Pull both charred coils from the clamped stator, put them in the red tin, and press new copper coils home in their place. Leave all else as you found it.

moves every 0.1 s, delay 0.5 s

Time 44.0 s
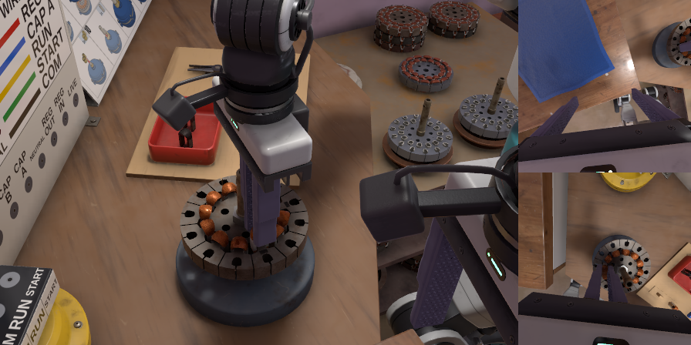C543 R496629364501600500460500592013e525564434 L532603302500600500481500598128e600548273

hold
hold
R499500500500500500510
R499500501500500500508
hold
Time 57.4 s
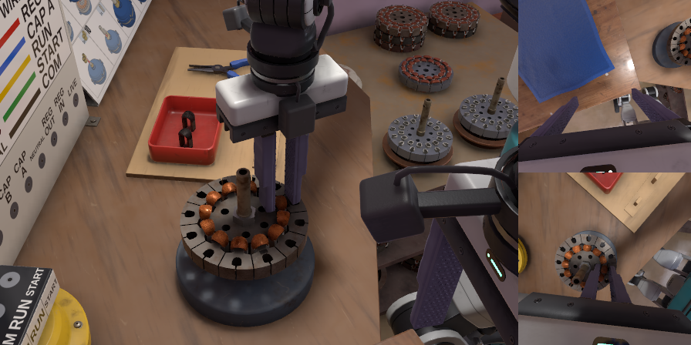C543 R502631379501600500591499541021e530553449 L532603302500600500481500598128e600548273

hold
hold
hold
hold
hold
R500501500
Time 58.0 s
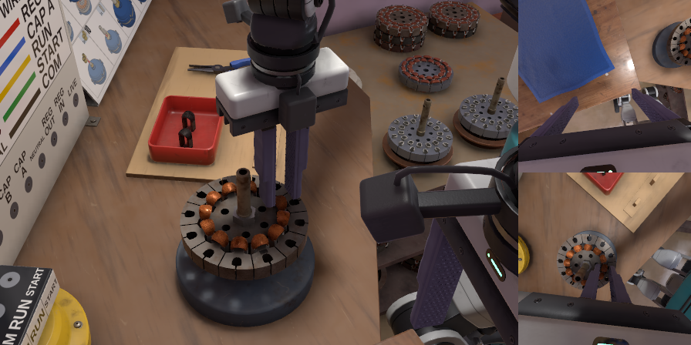C543 R502629379501600500591500541021e530553449 L532603302500600500481500598128e600548273

R500503500
R500505500
R500505500
R500507500
R500509500e500500498
R500512500
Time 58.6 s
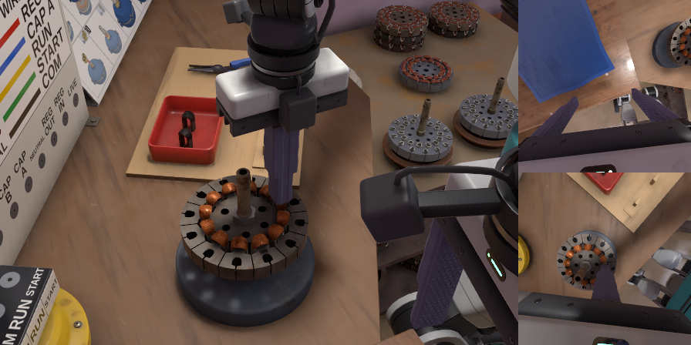C543 R502629379501600500591500541000e530553449 L532603302500600500481500598128e600548273

R500513500
R500516500
R500518500
R500521500
R500523500
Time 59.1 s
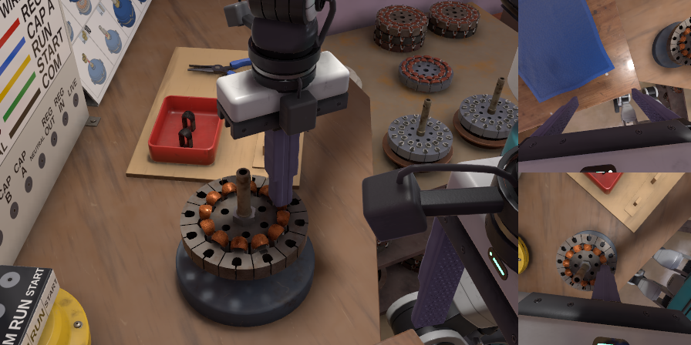C543 R502630379500600499591500541000e530553449 L532603303500600500481500598128e600548273

R499501500
hold
hold
hold
hold
R501502500500500500500
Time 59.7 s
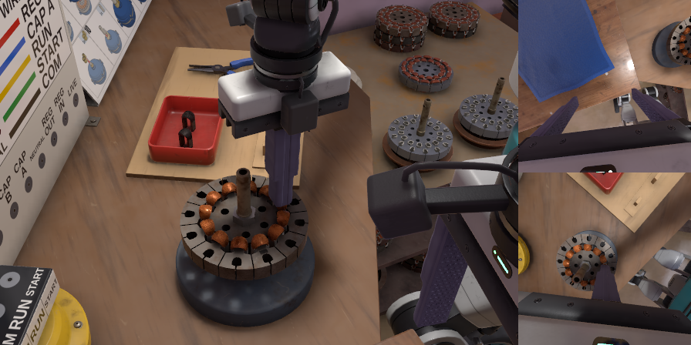C543 R502630379500600499591501541000e530552449 L533603303500600500481500598128e600548273

R501498500
R501491501
R504481503
R511473507
R519471513
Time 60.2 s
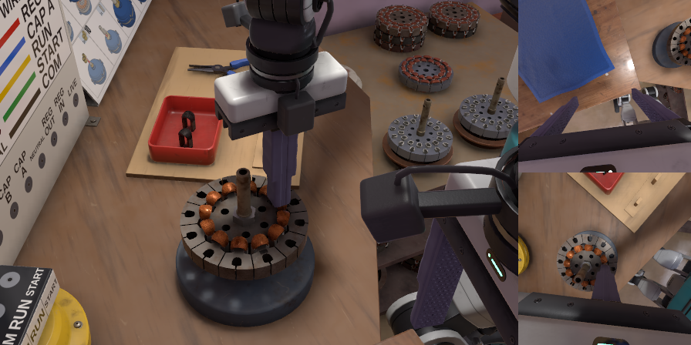C543 R502630379500600500591500541000e530553448 L532603302500600500481500598128e600548273

R526472520e517482523
R531477524501500500540
R531483523501500500540
R526488519500500499540
R518492514500500499540
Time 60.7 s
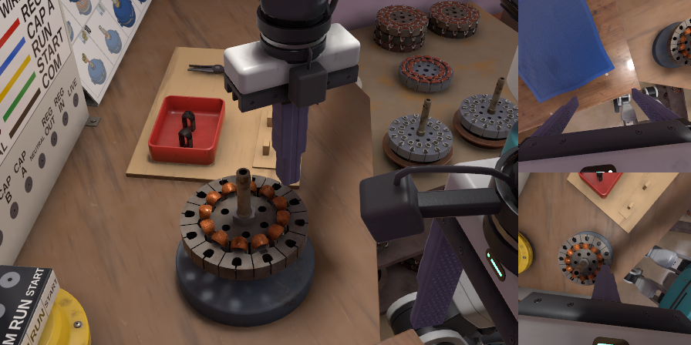C543 R505621382500600500591500541000e532550451 L532603302500600500481500598128e600548273

R510496508501500499540
R505499503501500499540
R501500500500500500540
R500500500500500500540
R500500500500500500540
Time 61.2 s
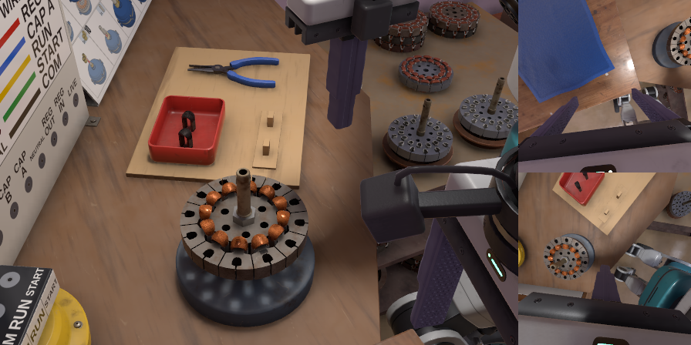C543 R520611393500600500591501541003e541542465 L532603302500600500481500598128e600548273

R500500499500500500533
hold
hold
hold
hold
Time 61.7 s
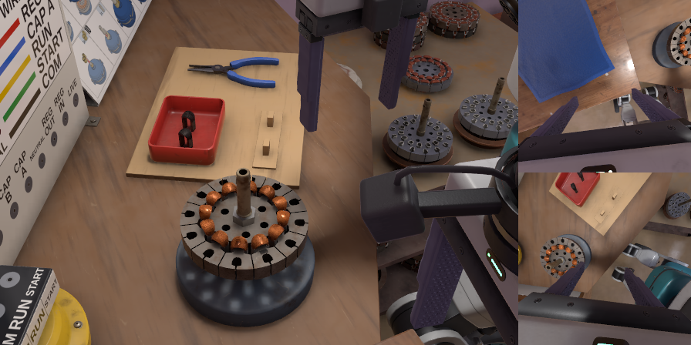C543 R522610395500600500591500541105e542542467 L532603302500600500481500598128e600548273

hold
hold
hold
hold
hold
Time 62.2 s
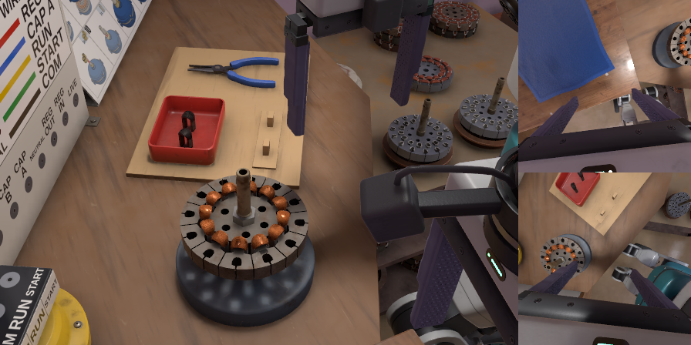C543 R522610394500600500591500541128e542542467 L532603302500600500481500598128e600548273

hold
hold
hold
hold
hold
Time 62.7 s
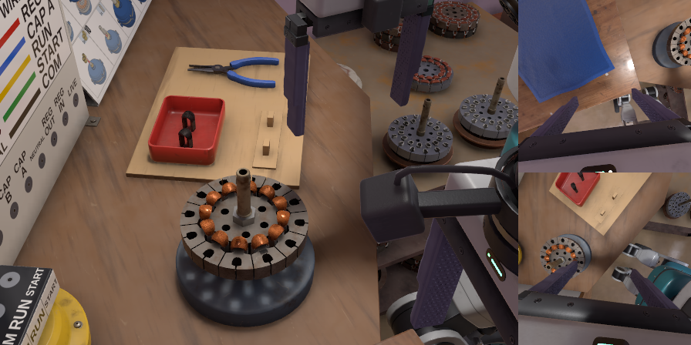C543 R522610394500600500591500541128e542542467 L532603302500600500481500598128e600548273

done
